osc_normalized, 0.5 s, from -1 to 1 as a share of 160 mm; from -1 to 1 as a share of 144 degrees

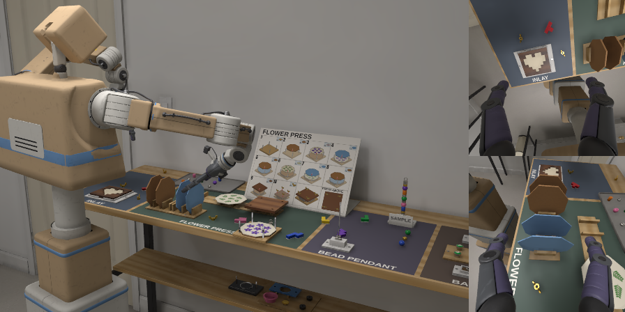R 408 -195 121, -13 77 -62, 98 18 2, 126, tips 0 -74 146, 0 74 147. L 370 177 261, 0 0 -100, 0 -100 0, 126, tips 0 75 146, 0 -74 147. Base. Camera -869 -1413 692, 75 61 -26, 63 -78 -1

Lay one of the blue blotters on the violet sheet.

[0.000, 0.013, -0.032, 0.002, 0.008, -0.002, -1.00, 0.000, 0.000, 0.000, 0.000, 0.000, 0.000, -0.003, -0.001, 0.001, 0.000, 0.000, 0.000, -1.00, 0.000, 0.000, 0.000, 0.000, 0.000, 0.000, 0.000, 0.000, 0.000]
